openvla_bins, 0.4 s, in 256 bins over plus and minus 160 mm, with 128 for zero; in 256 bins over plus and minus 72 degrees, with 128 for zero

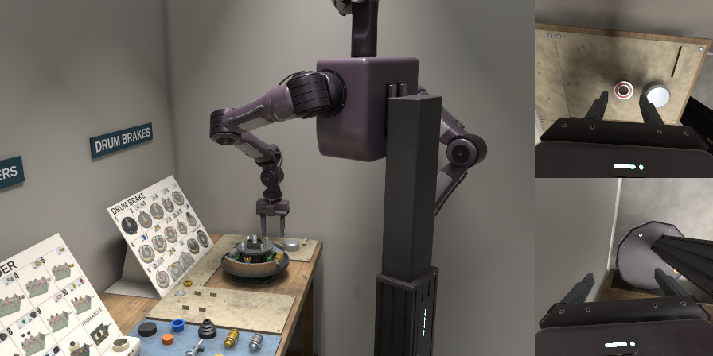R 463 390 1640, 3 97 24, 3 24 -97, 110. L 20 197 1683, 2 97 24, 97 5 -25, 56. Base. Camera 1502, -2 -97 -24

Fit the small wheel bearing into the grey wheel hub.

128 128 128 128 128 128 255 128 151 133 128 127 128 129 128 128 128
